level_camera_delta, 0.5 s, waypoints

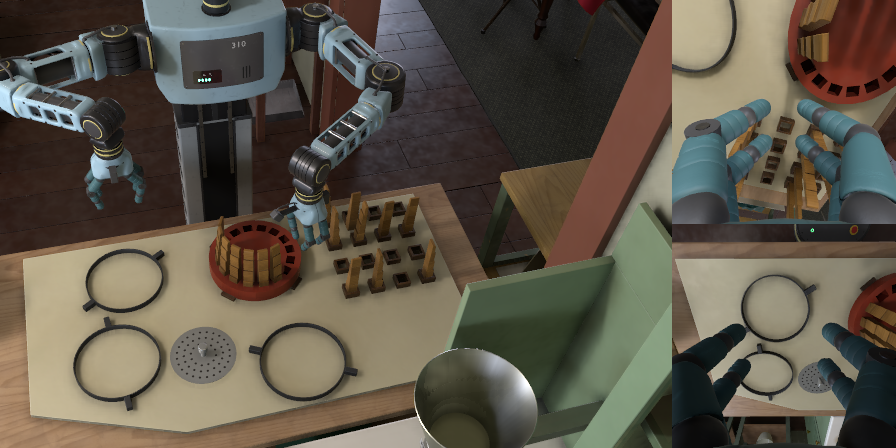R -382 1316 1185, 0 100 0, 96 0 28, 65, tips 19 -40 131, 19 40 131, -19 41 131, -19 -40 131. L 35 1394 1155, 2 100 -3, -52 3 85, 22, tips 19 19 131, 19 -19 131, -19 -19 131, -19 19 131. Base. Camera 2455, 5 76 65, 100 -7 0

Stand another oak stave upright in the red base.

R500500500500500500499t500500500i500500500m500500500r500500500 L625512484503528502499t500500500i500500500m500501500r500499500 B500500500
